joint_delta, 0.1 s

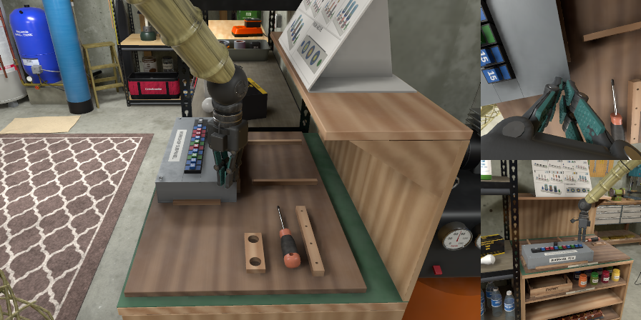R joints 138 9 12 101 -22 -41 163, 761 -190 96, 0 1 -100, 59 -80 -1, 8. Torso joints 644. Camera 471 -843 558, 38 77 -50, 90 -44 1

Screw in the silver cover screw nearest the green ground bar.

R504484485503525511513492
